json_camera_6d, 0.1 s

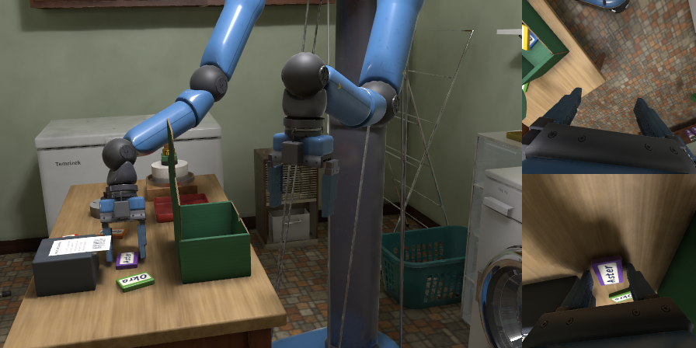R -295 177 1169, 10 99 -14, 98 -8 18, 60. L 70 53 939, -1 98 20, 84 12 -53, 94. Base. Camera 1351, -2 -96 -27
{"right": {"position": [-0.295, 0.177, 1.169], "rotation": [-0.170, 0.152, 0.974, 0.980, -0.077, 0.183], "gripper": 0.060}, "left": {"position": [0.070, 0.053, 0.939], "rotation": [0.546, -0.164, 0.821, 0.837, 0.124, -0.532], "gripper": 0.094}, "base": [0.000, 0.000, 0.000]}

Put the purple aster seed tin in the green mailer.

{"right": {"position": [-0.295, 0.177, 1.169], "rotation": [-0.169, 0.151, 0.974, 0.980, -0.077, 0.182], "gripper": 0.038}, "left": {"position": [0.070, 0.053, 0.938], "rotation": [0.546, -0.164, 0.821, 0.837, 0.124, -0.532], "gripper": 0.094}, "base": [0.000, 0.000, 0.000]}
